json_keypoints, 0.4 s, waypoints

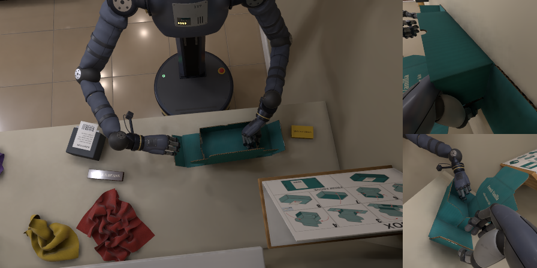R 535 -126 91, 3 42 -91, 10 90 42, 32, tips 15 23 124, 21 70 125, 4 71 125, -13 71 122, -28 73 110. L 568 221 28, 80 16 -57, -11 99 13, 0, tips 14 -38 124, 24 -51 126, 7 -51 124, -10 -43 56, -22 -42 51. Base. Camera 801 -30 1279, -24 2 -97, 10 100 0
{"right": {"points": [531.5, -175.4, 200.4, 531.8, -149.1, 80.5, 537.3, -102.1, 102.1], "thumb": [14.8, 23.4, 124.1], "index": [20.9, 70.3, 125.4], "middle": [4.1, 70.7, 125.0], "ring": [-12.6, 71.2, 121.8], "little": [-27.7, 73.0, 109.6]}, "left": {"points": [471.2, 201.5, 96.4, 566.6, 231.1, 29.2, 568.8, 211.4, 26.5], "thumb": [13.5, -38.3, 123.6], "index": [23.5, -51.0, 125.5], "middle": [7.3, -50.9, 124.0], "ring": [-10.1, -43.1, 56.0], "little": [-21.9, -41.6, 50.8]}, "base": [0.0, 0.0, 0.000]}

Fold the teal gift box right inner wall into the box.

{"right": {"points": [537.7, -185.3, 196.3, 538.4, -156.1, 77.0, 538.2, -109.2, 99.8], "thumb": [14.6, 23.7, 124.1], "index": [20.9, 70.5, 125.4], "ring": [-12.6, 71.5, 121.8], "little": [-27.6, 72.9, 109.6]}, "left": {"points": [471.5, 203.6, 85.0, 567.1, 233.8, 18.2, 569.3, 213.9, 15.4], "thumb": [19.1, -70.4, 107.6], "index": [19.2, -35.0, 118.1], "middle": [4.7, -38.0, 116.8], "ring": [-10.6, -42.8, 55.4], "little": [-21.5, -41.5, 50.8]}}
